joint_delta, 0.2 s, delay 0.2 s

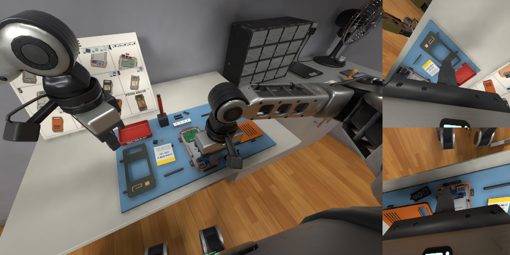R joints 72 46 -82 133 78 -95 -104, 304 -140 34, 0 0 -100, -15 99 0, 0. L joints 100 38 -88 120 101 -93 32, 348 107 140, 0 0 -100, 78 63 0, 0. Torso joints 383. Base. Head -15 47. Camera 117 -20 405, 65 -17 -74, -26 -97 0

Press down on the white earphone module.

R483499486492474513494501 L499499500497500500498500 B500500500 E499500
